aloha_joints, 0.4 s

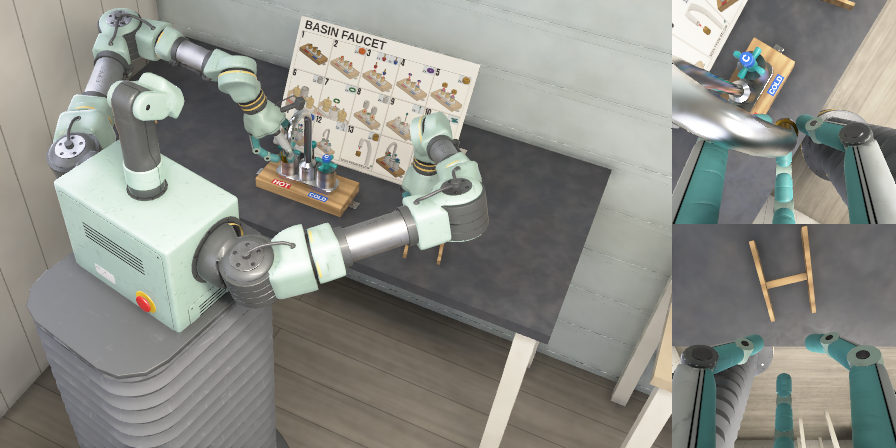R joints 105 41 -113 92 -107 92 -52, 540 -260 979, 0 0 -100, -33 -95 0, 50, tips 0 -32 146, 29 17 146, -29 17 146. L joints 102 38 -98 121 -119 77 -44, 478 74 1029, 27 -30 -91, -35 -92 20, 30, tips 0 23 146, 20 -11 146, -20 -12 146. Torso joints 383. Base. Camera -598 -828 2205, 58 40 -71, 60 -80 3
[1.782, 0.657, -1.705, 2.112, -2.068, 1.345, -0.768, 0.21, 0.000, 0.023, 0.146, 0.020, -0.011, 0.146, -0.020, -0.012, 0.146, 1.839, 0.722, -1.970, 1.598, -1.859, 1.610, -0.903, 0.35, 0.000, -0.032, 0.146, 0.029, 0.017, 0.146, -0.029, 0.017, 0.146, 0.383, 0.000, 0.000, 0.000]

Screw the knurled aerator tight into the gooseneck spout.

[1.798, 0.532, -1.708, 2.176, -2.332, 1.629, -0.120, 0.07, 0.000, 0.015, 0.144, 0.011, -0.007, 0.142, -0.011, -0.007, 0.143, 1.839, 0.722, -1.970, 1.597, -1.859, 1.611, -0.904, 0.35, 0.000, -0.033, 0.146, 0.029, 0.017, 0.147, -0.029, 0.017, 0.147, 0.383, 0.000, 0.000, 0.000]
